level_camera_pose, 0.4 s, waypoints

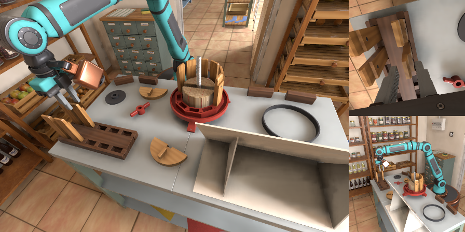R -389 355 419, 0 100 0, 31 0 95, 28. Camera 508, -8 74 67, 99 10 0
R403589355500600500531500595028

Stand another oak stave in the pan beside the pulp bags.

R403592355500600500532500595000
